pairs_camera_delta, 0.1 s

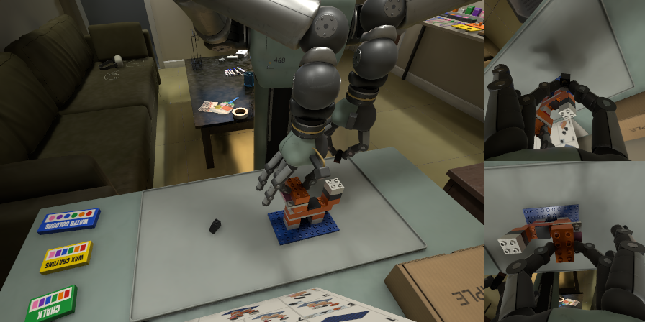R 122 56 557, 1 77 64, -97 16 -18, 25, tips 0 -23 144, 23 78 145, 0 19 146, -23 78 145. L 249 -23 636, -3 75 66, 88 33 -34, 9, tips 0 14 144, 23 -89 140, 0 -12 146, -23 -82 144. Base. Camera 560, -3 -76 -65

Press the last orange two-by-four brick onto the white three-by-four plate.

R: position x=-1 y=+6 z=+6 rotation rx=+0.1 ry=-0.1 rz=+0.0 grip=-15 thumb thumb_x=+0 thumb_y=+26 thumb_z=-11 middle middle_x=+0 middle_y=-38 middle_z=-21 ring ring_x=+0 ring_y=+0 ring_z=+0 | L: position x=+0 y=+0 z=+0 grip=-9 thumb thumb_x=+0 thumb_y=-23 thumb_z=-11 index index_x=+0 index_y=+0 index_z=+0 middle middle_x=+0 middle_y=+37 middle_z=-24 ring ring_x=+0 ring_y=+0 ring_z=+0 | base forward=+0 left=+0 turn_left=+0.0
